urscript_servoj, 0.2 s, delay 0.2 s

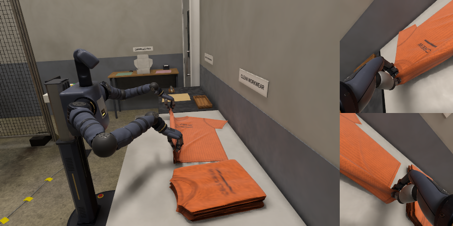R joints 78 59 -84 120 -135 70 -113, 542 -222 913, 7 0 -100, 100 0 7, 0, tips 15 37 125, 21 51 126, 5 50 125, -12 47 122, -27 49 109. L joints 23 65 -15 110 54 -69 26, 540 396 915, 7 0 -100, -100 0 -7, 1, tips 16 -41 124, 21 -58 125, 4 -56 126, -12 -51 121, -27 -53 109. Torso joints 645. Base. Camera 490 -1223 1499, 3 93 -36, 100 -5 -5
servoj([1.3589, 1.0271, -1.4688, 2.0892, -2.3580, 1.2282, -1.9657]) # right
rq_move(255) # right
set_thumb([0.015, 0.037, 0.125]) # right
set_index([0.021, 0.051, 0.126]) # right
set_middle([0.005, 0.050, 0.125]) # right
set_ring([-0.012, 0.047, 0.122]) # right
set_little([-0.027, 0.049, 0.109]) # right
servoj([0.4012, 1.1368, -0.2612, 1.9196, 0.9379, -1.2108, 0.4530]) # left
rq_move(253) # left
set_thumb([0.016, -0.041, 0.124]) # left
set_index([0.021, -0.058, 0.125]) # left
set_middle([0.004, -0.056, 0.126]) # left
set_ring([-0.012, -0.051, 0.121]) # left
set_little([-0.027, -0.053, 0.109]) # left
set_torso([0.645])
set_base([0.000, 0.000, 0.0000])

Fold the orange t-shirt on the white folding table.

servoj([1.2903, 1.0717, -1.4970, 2.1757, -2.4708, 1.2093, -1.8945]) # right
set_thumb([0.019, 0.069, 0.110]) # right
set_index([0.019, 0.033, 0.118]) # right
set_middle([0.005, 0.042, 0.121]) # right
set_ring([-0.012, 0.048, 0.122]) # right
servoj([0.1885, 1.2133, -0.1813, 1.9987, 0.9122, -1.0860, 0.5259]) # left
rq_move(255) # left
set_thumb([0.019, -0.069, 0.110]) # left
set_index([0.020, -0.043, 0.119]) # left
set_middle([0.004, -0.046, 0.122]) # left
set_ring([-0.012, -0.051, 0.122]) # left
set_little([-0.027, -0.054, 0.109]) # left
set_base([0.000, 0.000, 0.0003])
